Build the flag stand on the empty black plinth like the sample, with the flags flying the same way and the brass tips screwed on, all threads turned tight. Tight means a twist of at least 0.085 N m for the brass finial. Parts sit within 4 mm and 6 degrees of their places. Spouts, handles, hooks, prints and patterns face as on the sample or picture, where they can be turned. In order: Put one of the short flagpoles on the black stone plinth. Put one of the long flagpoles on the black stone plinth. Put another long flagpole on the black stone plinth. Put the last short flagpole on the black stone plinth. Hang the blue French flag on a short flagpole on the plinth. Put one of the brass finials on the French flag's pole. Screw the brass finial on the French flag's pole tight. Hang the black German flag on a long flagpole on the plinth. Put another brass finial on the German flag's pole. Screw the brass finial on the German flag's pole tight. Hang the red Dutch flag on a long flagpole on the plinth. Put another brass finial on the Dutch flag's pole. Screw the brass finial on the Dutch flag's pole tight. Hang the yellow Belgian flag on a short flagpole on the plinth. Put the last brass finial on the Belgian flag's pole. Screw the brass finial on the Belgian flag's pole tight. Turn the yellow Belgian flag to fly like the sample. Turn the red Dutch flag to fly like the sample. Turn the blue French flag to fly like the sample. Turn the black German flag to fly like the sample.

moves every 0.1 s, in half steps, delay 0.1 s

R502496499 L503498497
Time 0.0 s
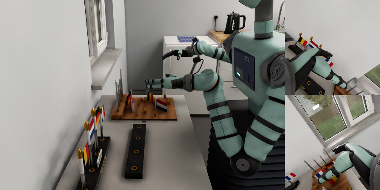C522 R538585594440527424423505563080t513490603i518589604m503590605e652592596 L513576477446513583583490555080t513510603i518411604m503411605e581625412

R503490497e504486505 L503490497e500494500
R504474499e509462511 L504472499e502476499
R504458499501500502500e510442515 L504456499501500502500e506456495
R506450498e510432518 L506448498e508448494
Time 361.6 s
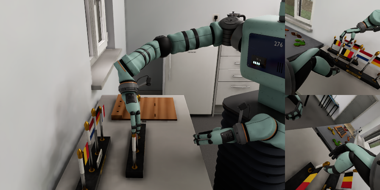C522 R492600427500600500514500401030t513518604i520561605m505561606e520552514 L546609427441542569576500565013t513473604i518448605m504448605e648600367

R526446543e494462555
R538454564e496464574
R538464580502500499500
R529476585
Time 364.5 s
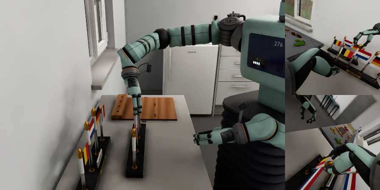C522 R493595449500600500514500401030t513518604i520561605m505561606e521547536 L546609427441542569576500565013t513473604i518448605m504448605e648600367

hold
hold
R503496503
hold
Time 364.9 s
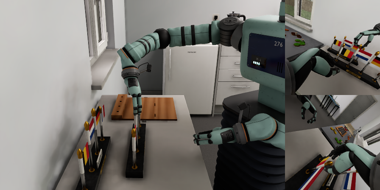C522 R493595450500600500514500401030t513518604i520561605m505561606e521547537 L546609427441542569576500565013t513473604i518448605m504448605e648600367

hold
R503498503
hold
R503496503
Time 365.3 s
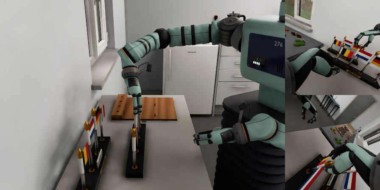C522 R493596450500600500514500401030t513518604i520561605m505561606e521547537 L546609427441542569576500565013t513473604i518448605m504448605e648600367

R501496504
R502496506
hold
hold
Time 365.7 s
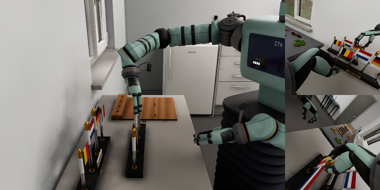C522 R493595451500600500514500401030t513518604i520561605m505561606e521547538 L546609427441542569576500565013t513473604i518448605m504448605e648600367

hold
R501482502
R501464502
R503452510
R505448525
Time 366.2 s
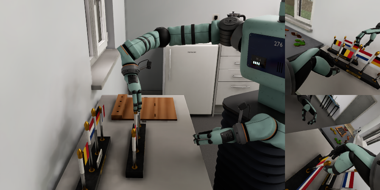C522 R493592451500600500514500401030t513518604i520561605m505561606e521545538 L546609427441542569576500565013t513473604i518448605m504448605e648600367

R504446549
R504454573
R504474586
R505496584e528486565
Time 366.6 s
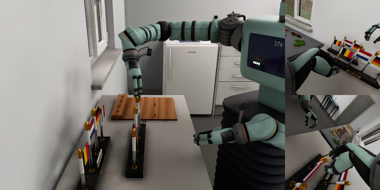C522 R493581461499600500514500401030t513518604i520561606m505561606e523539548 L546609427441542569576500565013t513473604i518448605m504448605e648600367

R505528561
R501550536
R500548516
R502540506
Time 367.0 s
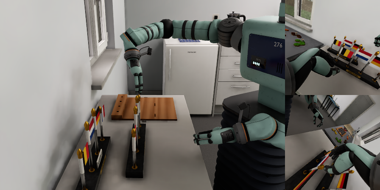C522 R494587475500600500514500401030t513518604i520561605m505561606e528540558 L546609427441542569576500565013t513473604i518448605m504448605e647601367

R504532502
R503526500
R503514500
hold
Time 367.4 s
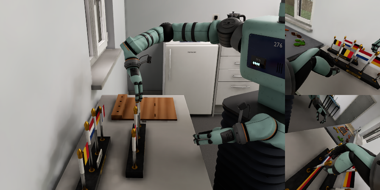C522 R494595476500600500514500401030t513518604i520561605m505561606e528544558 L546609427441542569576500565013t513473604i518448605m504448605e647601367

hold
hold
R503496495
R504496489
R502498490
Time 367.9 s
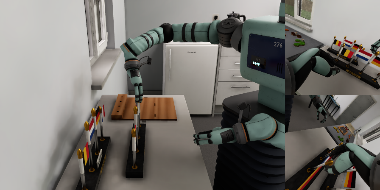C522 R494595476500600500514500401030t513518604i520561606m505561606e528544558 L546609427441542569576500565013t513473604i518448605m504448605e647601367

R502498493
R503496495
R503496495
R502496493
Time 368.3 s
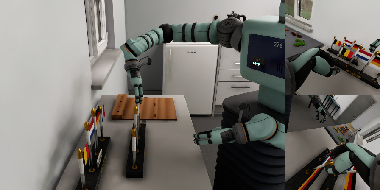C522 R494596474500600500514500401030t513518604i520561605m505561606e528544557 L546609427441542569576500565013t513473604i518448605m504448605e647601367

R502496493
hold
R503498497
hold
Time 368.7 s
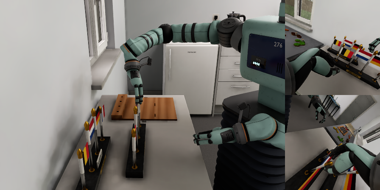C522 R494595473500600500514500401030t513518604i520561605m505561606e527544556 L546609427441542569576500565013t513473604i518448605m504448605e647601367

R501496502
R501496504
R502498506
R504498505
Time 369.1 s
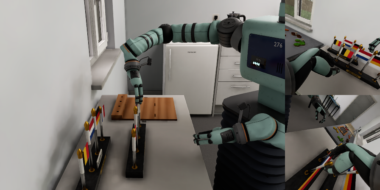C522 R494595473500600500514500401030t513518604i520561605m505561606e527544556 L546609427441542569576500565013t513473604i518448605m504448605e647601367

R503496503
R503496503
hold
hold
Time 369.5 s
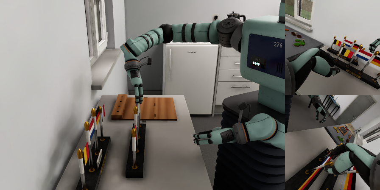C522 R494595474500600500514500401030t513518604i520561605m505561606e528544557 L546609427441542569576500565013t513473604i518448605m504448605e647601367

R503496503
hold
hold
R503498503
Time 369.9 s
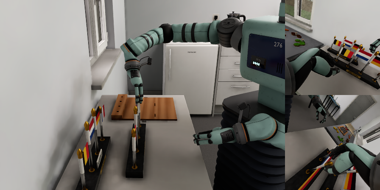C522 R494595474500600500514500401030t513518604i520561605m505561606e528544557 L546609427441542569576500565013t513473604i518448605m504448605e647601367

hold
R501496504
R502496506
hold
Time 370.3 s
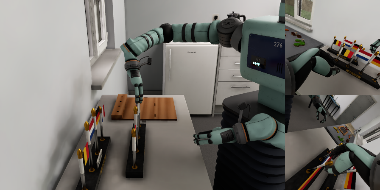C522 R494595475500600500514500401030t513518604i520561605m505561606e528544558 L546609427441542569576500565013t513473604i518448605m504448605e647601367

hold
hold
R503478500
R501458502
R494442505499508498500
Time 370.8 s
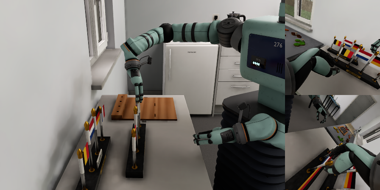C522 R494594475500600500514500401030t513518604i520561605m505561606e528543558 L546609427441542569576500565013t513473604i518448605m504448605e647601367

R483434511499516496500t500497501i500503500m500503500
R462428524499528493500t500491501i500508500m500508500
R444430536499538490500t500486500i500513500m500513500
R435436544500542487500i500512500m500511500e503464500
